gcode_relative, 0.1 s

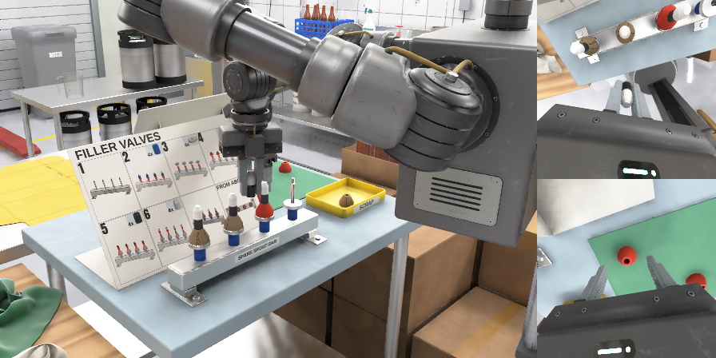R 670 -224 55, -1 0 -100, 97 -26 -1, 69. L 439 122 214, 0 1 -100, -66 -75 -1, 17. Base. Camera -142 911 615, 53 -77 -36, -83 -56 0

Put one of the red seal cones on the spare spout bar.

T1 G91 G1 X-0.2 Y-0.4 Z-9.8 A0.0 B0.0 C0.0 S54.8
T2 G91 G1 X0.0 Y0.0 Z0.0 A0.0 B0.0 C0.0 S8.1
